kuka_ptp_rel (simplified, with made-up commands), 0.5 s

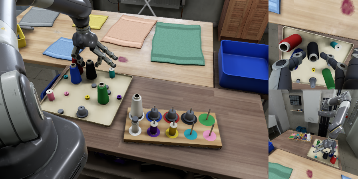R joints -47 76 -46 68 35 66 50, 689 257 919, 1 -3 -100, 31 -95 3, 46, tips 0 -36 176, 30 124 157, 0 33 178, -30 125 157. Torso joints 935. Base. Camera -98 -311 1620, 68 28 -68, 39 -92 0

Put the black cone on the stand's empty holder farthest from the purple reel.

PTP_REL {A1 0.08, A2 0.19, A3 0.07, A4 -0.18, A5 0.05, A6 -0.08, A7 0.08}
GRIP(21.6)
SET_thumb({thumb_x 0.0, thumb_y 4.7, thumb_z 0.0})
SET_middle({middle_x 0.0, middle_y -7.7, middle_z 0.0})
